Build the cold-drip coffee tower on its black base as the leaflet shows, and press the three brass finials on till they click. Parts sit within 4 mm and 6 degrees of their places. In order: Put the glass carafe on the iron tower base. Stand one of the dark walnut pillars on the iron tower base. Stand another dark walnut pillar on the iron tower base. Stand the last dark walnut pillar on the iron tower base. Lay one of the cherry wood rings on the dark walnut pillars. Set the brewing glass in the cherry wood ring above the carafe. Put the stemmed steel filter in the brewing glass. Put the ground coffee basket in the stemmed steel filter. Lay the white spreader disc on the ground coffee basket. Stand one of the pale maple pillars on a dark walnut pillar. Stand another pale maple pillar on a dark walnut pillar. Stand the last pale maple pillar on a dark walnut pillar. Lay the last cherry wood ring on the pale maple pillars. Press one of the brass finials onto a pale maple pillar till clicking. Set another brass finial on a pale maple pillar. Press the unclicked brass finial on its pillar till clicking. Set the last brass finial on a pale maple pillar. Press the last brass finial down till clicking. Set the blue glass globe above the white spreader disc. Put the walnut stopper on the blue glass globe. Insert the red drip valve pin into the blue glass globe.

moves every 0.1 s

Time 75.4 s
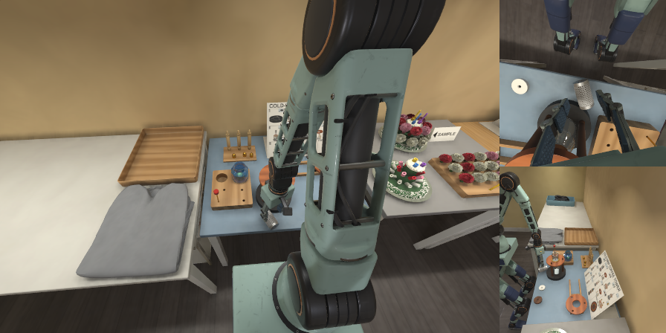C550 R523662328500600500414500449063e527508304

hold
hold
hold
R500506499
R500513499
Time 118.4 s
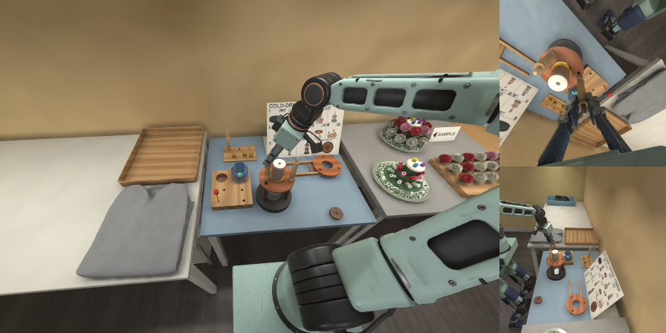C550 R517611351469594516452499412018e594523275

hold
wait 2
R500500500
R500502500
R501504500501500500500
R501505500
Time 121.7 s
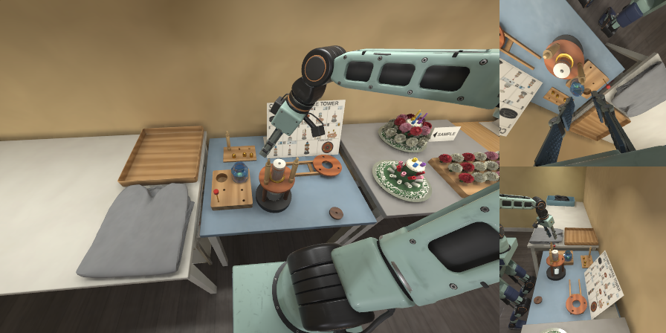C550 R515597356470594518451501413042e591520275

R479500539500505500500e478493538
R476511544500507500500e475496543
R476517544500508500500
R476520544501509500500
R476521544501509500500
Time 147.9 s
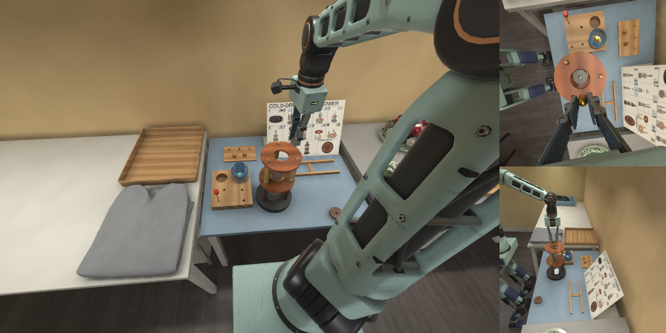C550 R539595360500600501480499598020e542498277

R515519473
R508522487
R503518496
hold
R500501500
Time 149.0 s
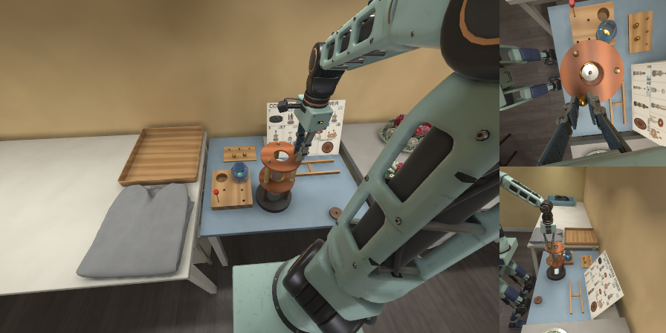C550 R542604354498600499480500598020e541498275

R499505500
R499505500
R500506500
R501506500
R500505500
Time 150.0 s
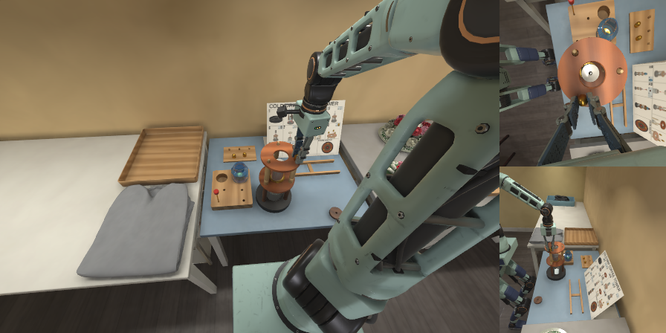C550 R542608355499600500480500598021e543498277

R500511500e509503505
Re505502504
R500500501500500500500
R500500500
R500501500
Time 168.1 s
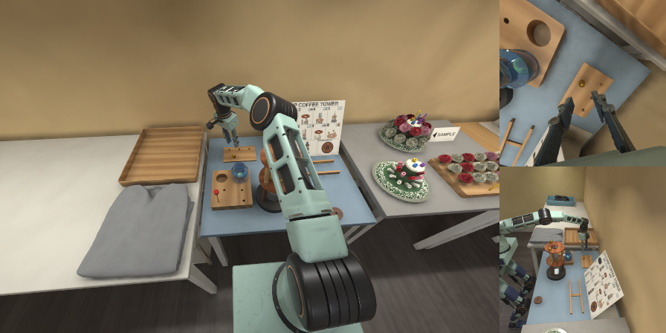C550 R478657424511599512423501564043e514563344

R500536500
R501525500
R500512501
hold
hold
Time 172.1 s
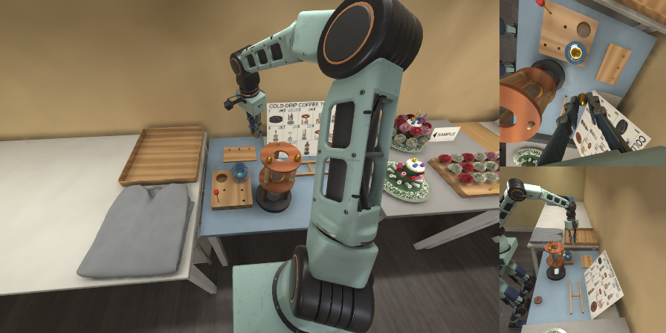C550 R508613393514598512440499580020e538516315

R531470468499506500500
R532470469499505500500
R532471470499505500500
R528479473
R523489477499502499500
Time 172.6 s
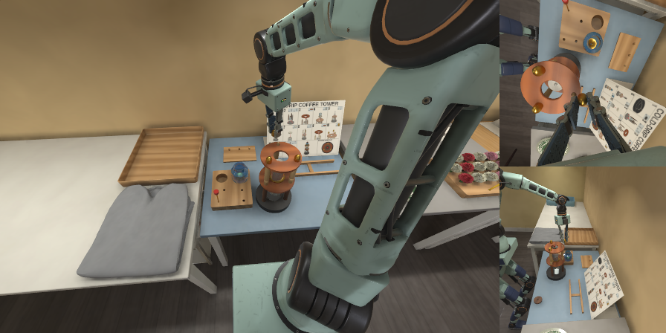C550 R524600377514598510447499585020e541503293

R515503485
R507513494
R503511499499500500500
R500503500
hold
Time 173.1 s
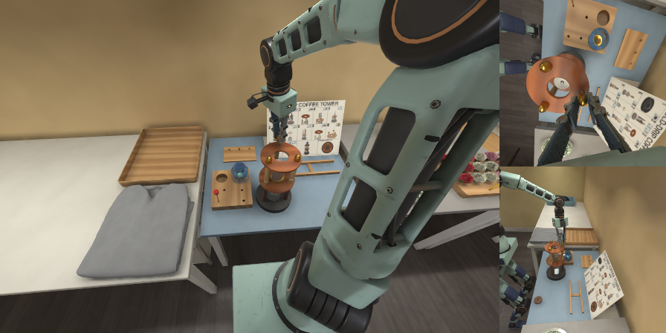C550 R527603375515598509448500585020e541502290

R500500500
hold
R500503500500500501500
R499504500500500502500
R500505500
R500505500
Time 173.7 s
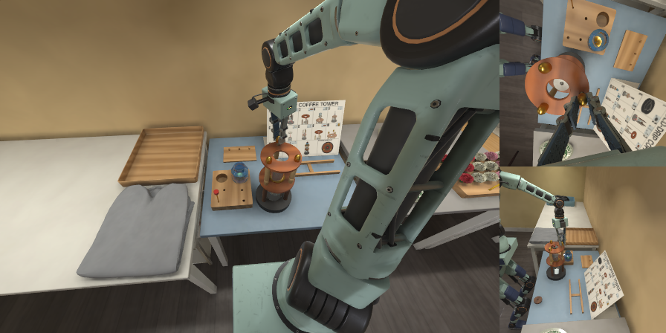C550 R527604375513599509448499585020e541502290

R500506500
R500506500
R500505500e504502503
R500505500
R500505500
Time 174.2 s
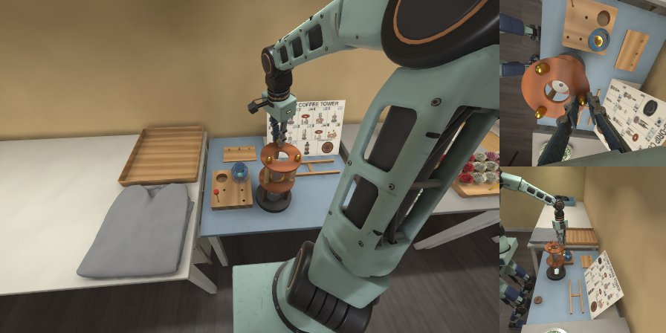C550 R527607375513599509448499585020e542503292

R500505500
R500506500
R500508500
R500511500
R500512499
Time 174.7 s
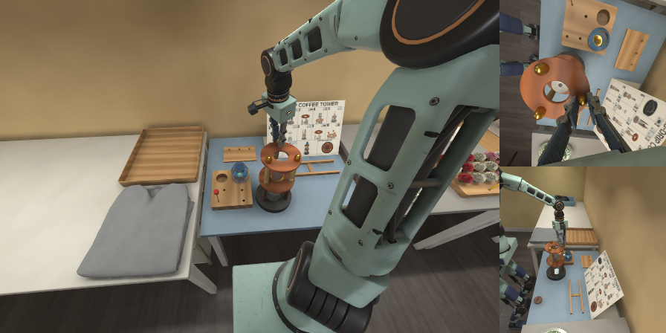C550 R527608375514599510448499585020e542503293

R500512499
hold
hold
R500501501
R500501500
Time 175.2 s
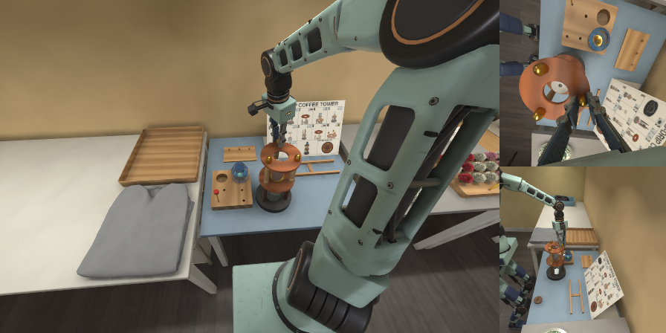C550 R527608375513599510448499585020e542503292

hold
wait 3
R500500500
hold
hold
hold
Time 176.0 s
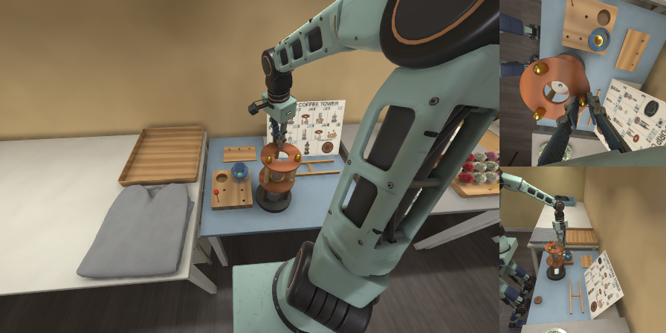C550 R527608375513599509448499585020e542503292

R500500500500500500510
hold
hold
hold
R500499500
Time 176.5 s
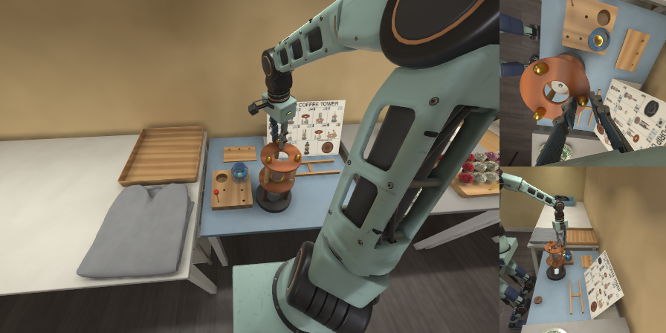C550 R527608375513599509448499585030e542503292

R500493500497500504500
R499487500494500508500
R500484500494500510500
R500486500495500508500
R500491500497500505500
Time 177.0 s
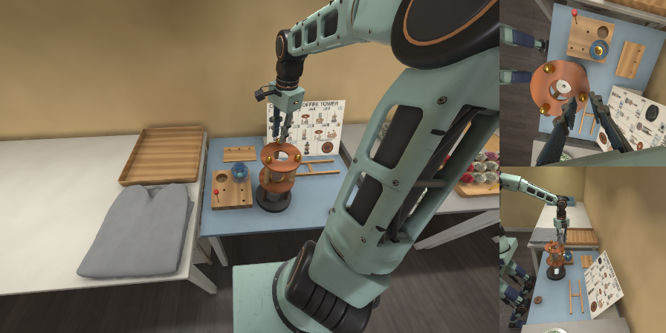C550 R527602375501600502448499585030e546504293

hold
hold
hold
R500500499500500500469
hold
R500500500
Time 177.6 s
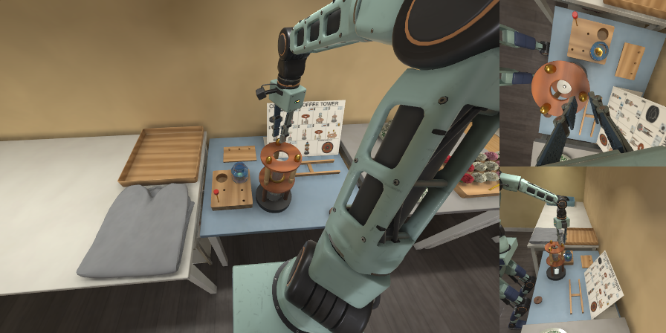C550 R527602374500600500448499585025e546504293

hold
hold
hold
R500501500
R500504500
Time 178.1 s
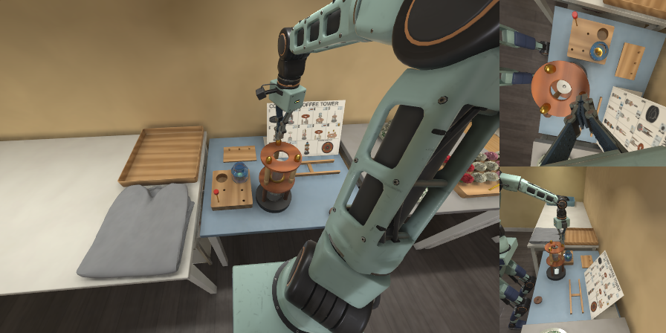C550 R527602375500600501448499585000e546504293

R501506500499500499500
R501508500
R500510500
R500513500
R501516500
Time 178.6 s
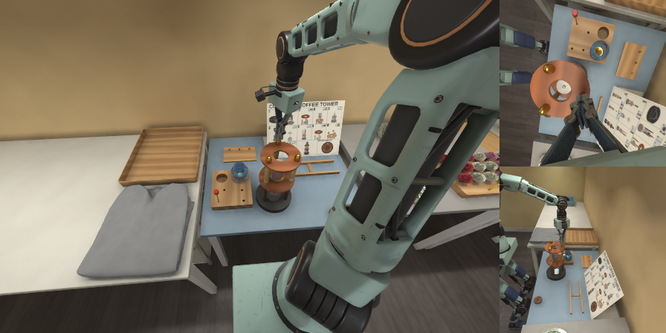C550 R527603375501600500448500585000e546504295

R501517500
R501518499
hold
hold
R501513499
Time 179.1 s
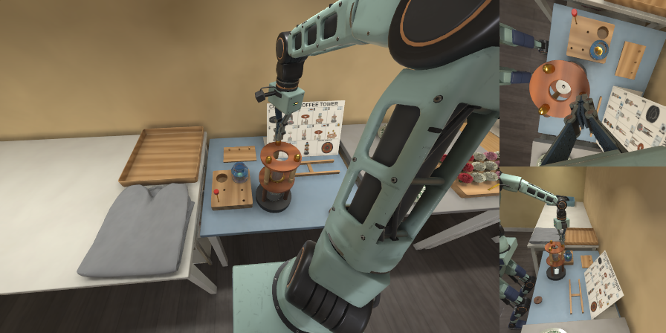C550 R527603376501600501448499585000e546504295

R501507499
R501502500
R500497500
R500497500
hold
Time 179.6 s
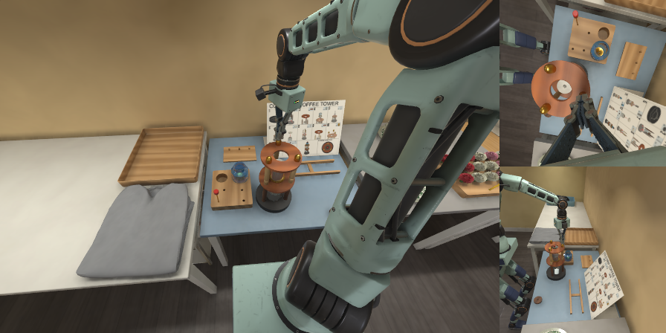C550 R527602375501600500448501585000e546504294

hold
hold
R500491500500500500540
R498483501500500500540
R490481502501500500540
R481484504500500500540
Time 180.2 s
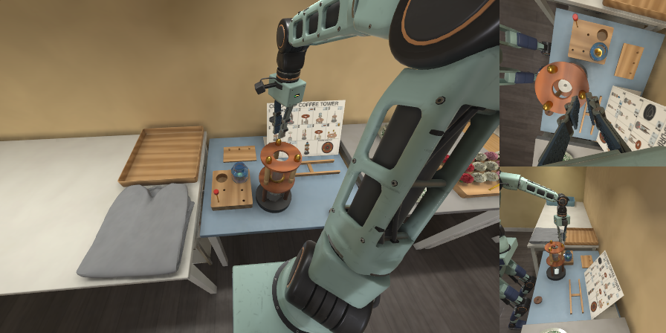C550 R526597375500600500448500585025e545503292

R469496508500500500540e497505513
R460511510500500500539e497510522
R456522511
R456527510
R459531509
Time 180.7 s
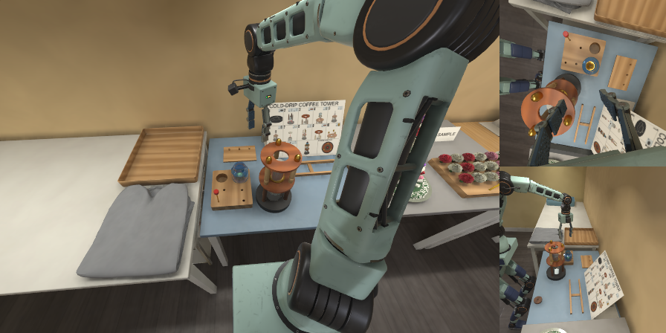C550 R505602380501600500448501585078e541508304

R462535509
R467539508
R474543507
R483548504501500501500e494518523
R491550502e497518521
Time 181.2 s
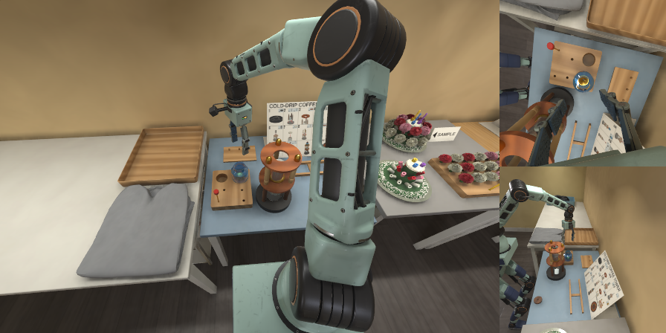C550 R490624384501600500448501585078e535518318

R496550501e498518519
R499545500e498517516
R501535500
R501524500
R500513500
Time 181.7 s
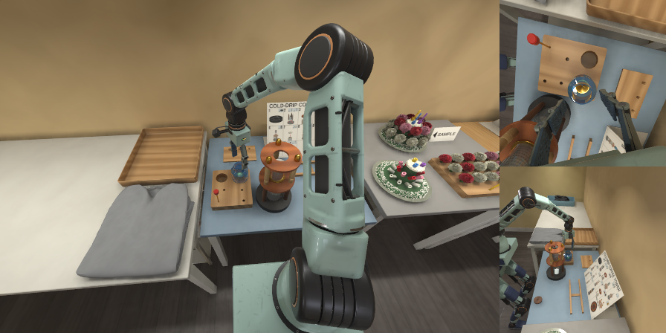C550 R489646384500600500448500585078e533527326

hold
hold
hold
R500504499
R499510498
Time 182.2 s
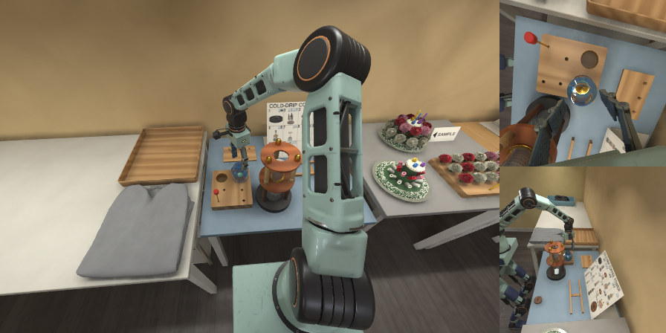C550 R489647384500600500448500585078e533527327

R499515499
R500517500
R500515500
R500510499
R500505500
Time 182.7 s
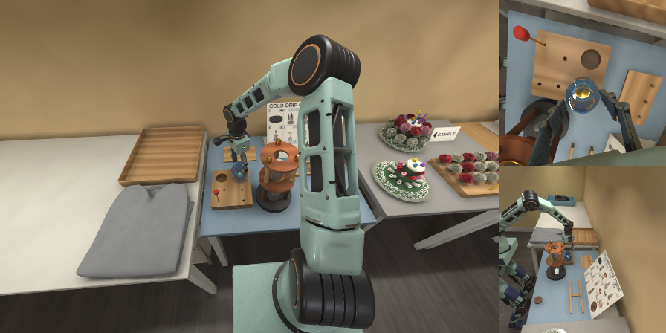C550 R488655383500600500448500585078e532530330

hold
hold
hold
R500500499500500500471
hold
R500500500
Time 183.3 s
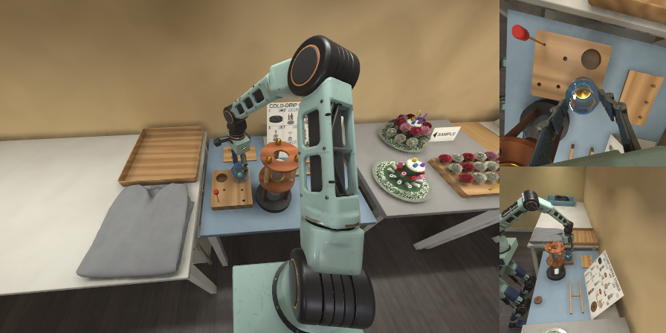C550 R488655383500600500448500585065e532531330

hold
hold
hold
R500496500500500500493
R500489500500500500504
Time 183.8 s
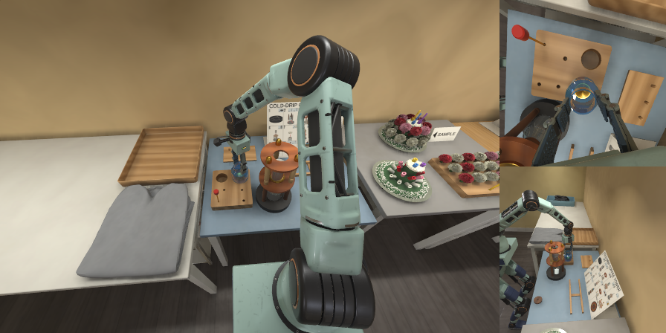C550 R488655383500600500448500585055e532530329

R500481500
R500476500e505490492
R500470500e506488490
R500463501e505485486
R500456500e504483484
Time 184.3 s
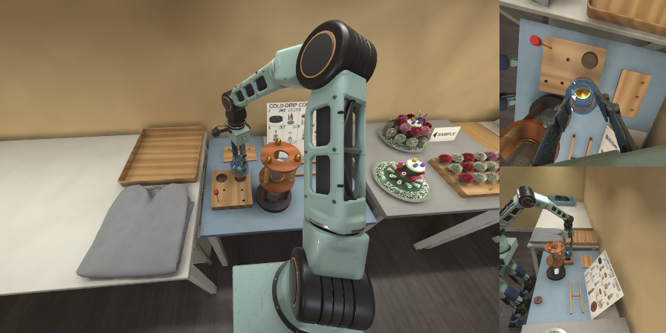C550 R488643383500600500448500585055e534524324

R500451500
R500447500
R500447500
R500447500
R499447501e501489486
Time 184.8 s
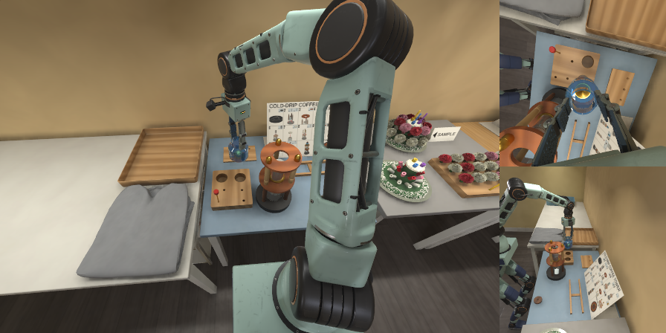C550 R489613383500600500448500585055e535515314

R500448500
R503448499
R509449495
R519456489
R528462484
